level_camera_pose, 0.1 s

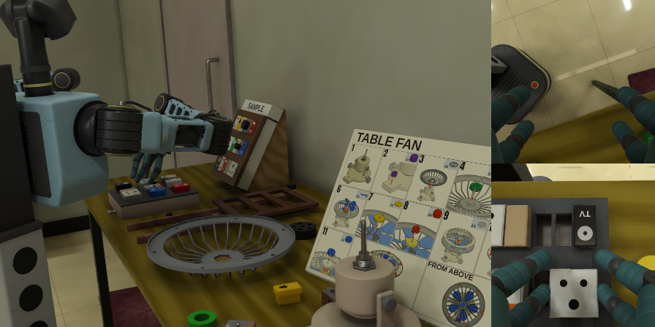R -326 409 1615, -42 89 -19, -41 0 91, 38, tips 19 -27 131, 19 27 131, -19 29 131, -19 -28 131. L -586 332 1682, -26 97 -2, -7 0 100, 77, tips 19 47 131, 19 -46 131, -19 -47 131, -19 47 131. Base. Camera 481, -1 23 97, 100 6 0
R418602654458589481459500591038t500500500i500500500m500500500r500500500 L353583670474597498493500600077t500500500i500500500m500500500r500500500 B500500500

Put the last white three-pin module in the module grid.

R419603654458589481459500591039t500499500i500501500m500471490r500529490 L354583671474597498493500600077r500499500
